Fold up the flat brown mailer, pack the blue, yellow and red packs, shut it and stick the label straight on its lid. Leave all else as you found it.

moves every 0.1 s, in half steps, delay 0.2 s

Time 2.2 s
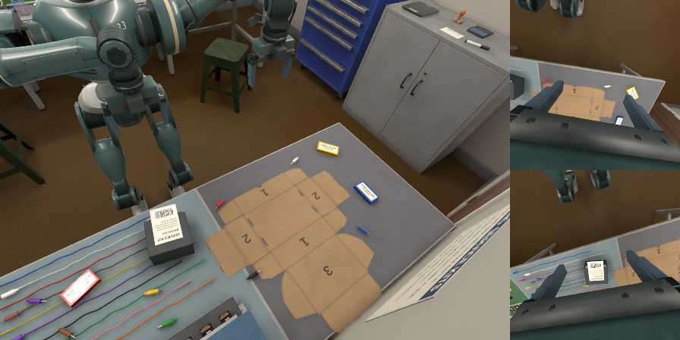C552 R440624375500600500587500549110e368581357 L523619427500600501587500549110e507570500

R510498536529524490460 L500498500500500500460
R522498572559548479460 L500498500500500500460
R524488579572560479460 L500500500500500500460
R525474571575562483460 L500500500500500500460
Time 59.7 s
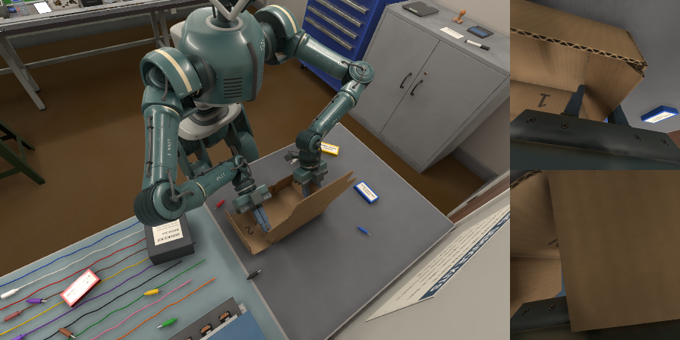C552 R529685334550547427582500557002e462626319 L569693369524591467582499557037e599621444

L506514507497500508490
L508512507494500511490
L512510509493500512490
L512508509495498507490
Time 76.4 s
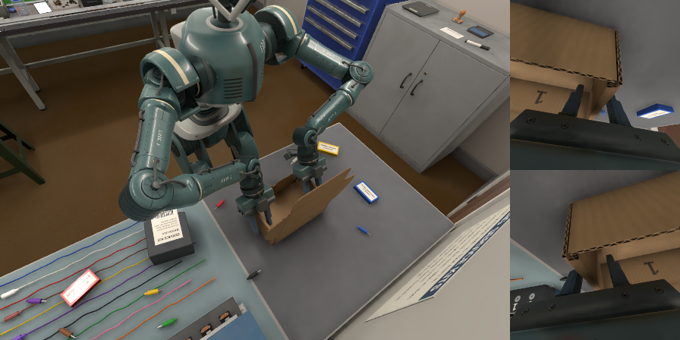C552 R526687339528587460582500557051e457610317 L571688372528587460582500557050e602620449

R447432500528500521500 L517436551528502521500e518430532
R428454486525500518500 L537456563525500518500e519450552
R417478478522500515500 L549480569522500515500
R425490477517500513500 L548492560516500510500
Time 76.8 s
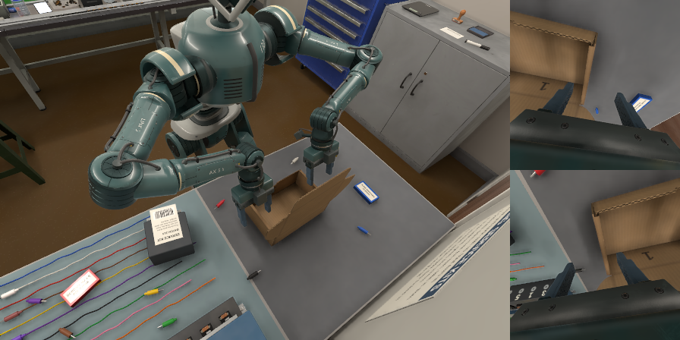C552 R515673339515596478582500557077e442600318 L575674382514597479582500557076e606609457

R443496481512500509500 L538496546511500506500
R462500486506500507500 L525500531507500505500
R476502489503502503500 L516500519505500504500
R489500494501502503500
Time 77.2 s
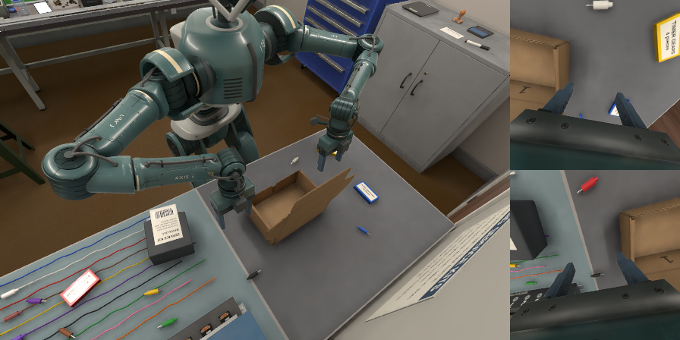C552 R502671335509599488582499557077e426602322 L583673392509599487583500556076e608608468

hold
L500502500
R500502500
hold
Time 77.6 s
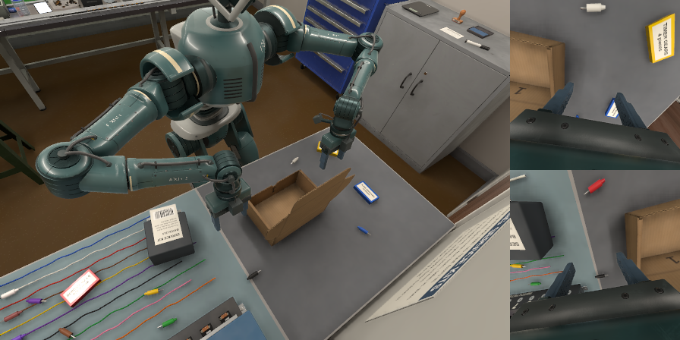C552 R501671334508599488582500557077e425602322 L584673393508599488583500556076e608608469

hold
hold
L499502502
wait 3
L552502487501500498487
L605504475499502497500
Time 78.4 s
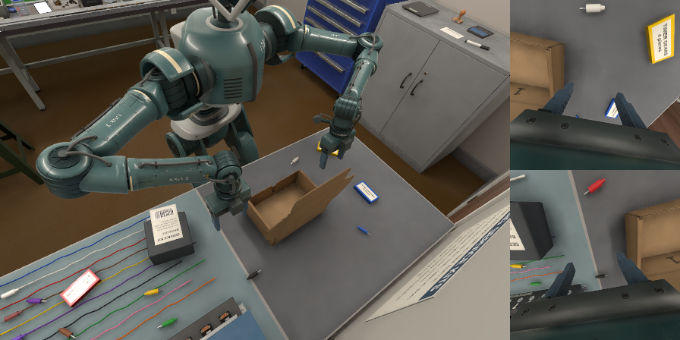C552 R501671334508599488582500557077e425602322 L584673394508599488583500556076e608608469

L626506470e500502504
L621506472496502499500e500500496
L598504477
L573502482497502497500
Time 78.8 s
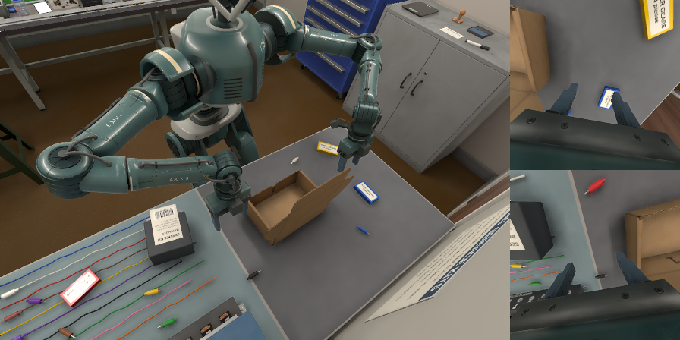C552 R501671334508599488582500557077e425602322 L605674388508599488583500556063e608608469

L545502489
L521502495
L507500498
L503500499
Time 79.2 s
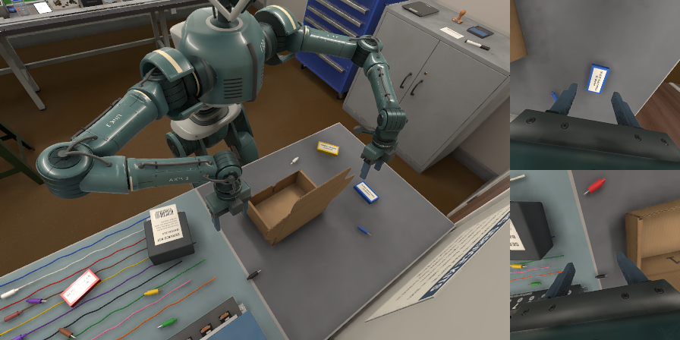C552 R501671334508599488582500557077e425602322 L619675385509599486584500555063e608609467

hold
hold
L502534501500502500500
L504566500
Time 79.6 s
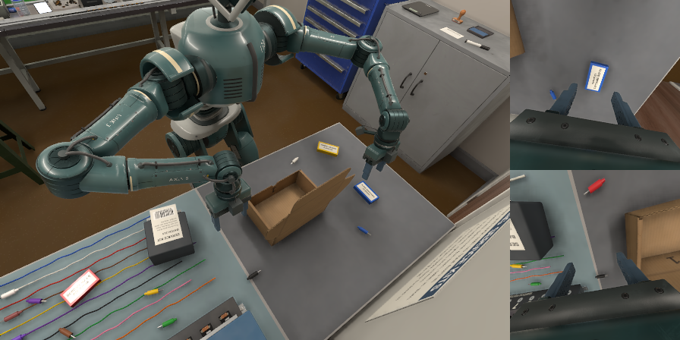C552 R501671334508599488582500557077e425602322 L619675385510598486584500555063e608609467

L506580502
L504574501500502500500e496530488
L500562500e496520488
L501544498e496518494
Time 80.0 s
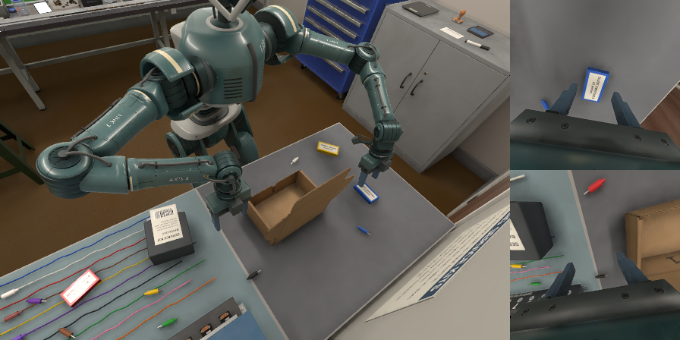C552 R501671334508599488582500557077e425602322 L620690385509599486584500554063e607616465

L502530501
L500520500
hold
hold
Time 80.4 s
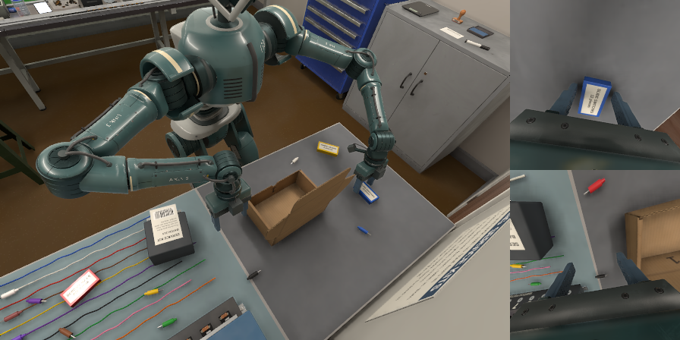C552 R501671334508599488582500557077e425602322 L620697385509599486585500553063e606620464

L500500500500500500497
L500500500500500500496
hold
L500500500500500500497
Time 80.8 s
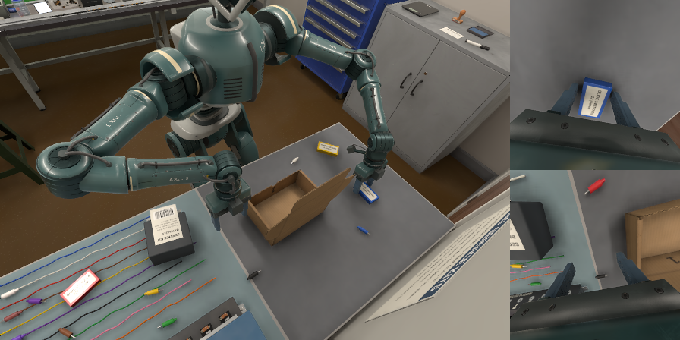C552 R501671334508599488582500557077e425602322 L620698385509599486585500553059e606620464

hold
L500500500500500500497
hold
L500500500500500500497
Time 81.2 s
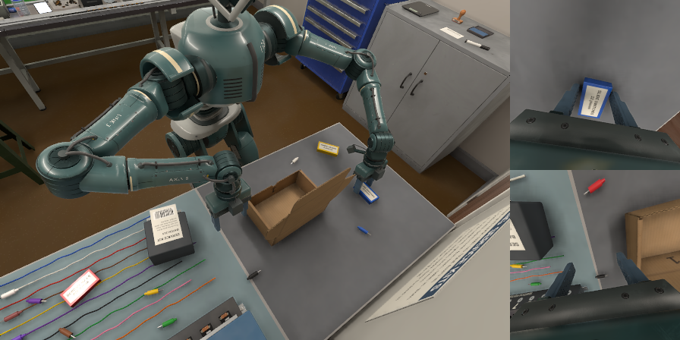C552 R501671334508599488582500557077e425602322 L620698385509599486585500553053e606620464

hold
L500500500500500500497
hold
L500500500500500500497
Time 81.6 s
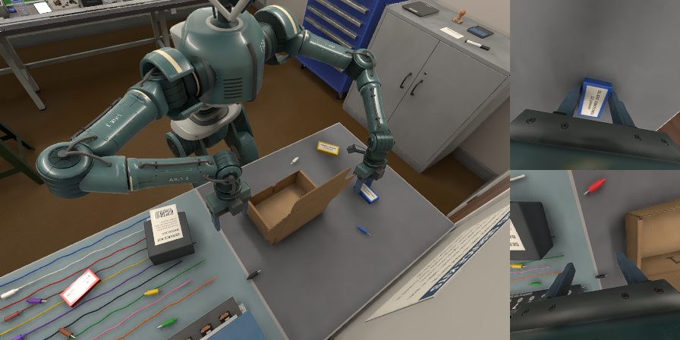C552 R501671334508599488582500557077e425602322 L620698385509599486585500553047e606620464

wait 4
L500482500
L499460502
L495424502
L485400505
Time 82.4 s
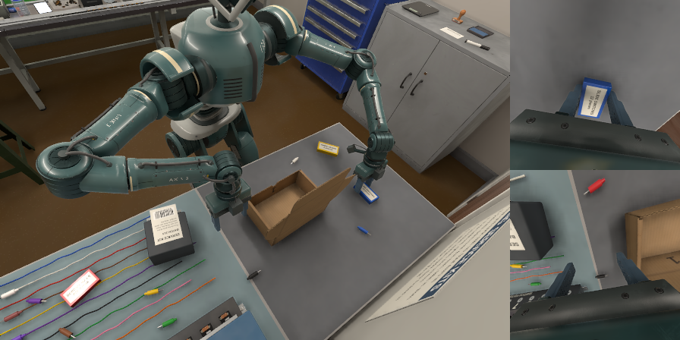C552 R501671334508599488582500557077e425602322 L620695385509599486585500553046e607618465

L455406511500498500500e507454522
L422432520e506458525
L399462525500498500500
L388484525
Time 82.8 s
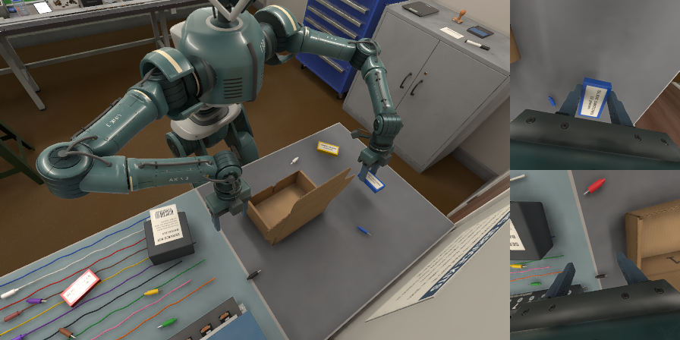C552 R501671334508599488582500557077e425602322 L613676387510598485584500554046e608609470

L385496511502496501500
L384502491
L388506467e488502427
L396506447499498502500e479504407
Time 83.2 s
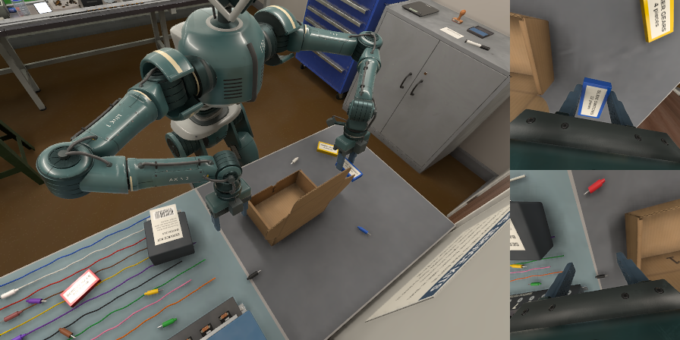C552 R501671334508599488582500557077e425602322 L590672391510598486583499556046e608608467

L403508434499496502500e470504397
L408508432
L425506443500498500500
L447504459
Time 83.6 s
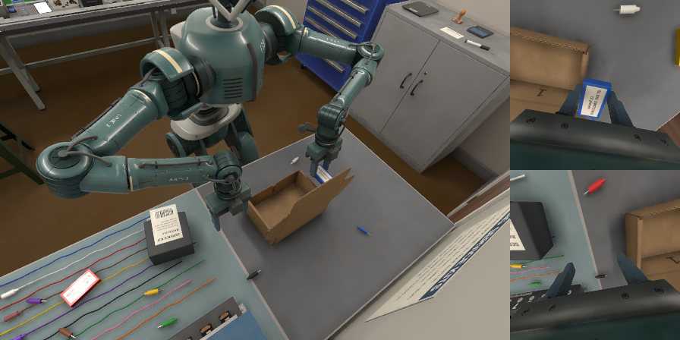C552 R501671334508599488583500556077e425602322 L567674379510599486582500557046e602609446

L468502476
L483502487
hold
hold
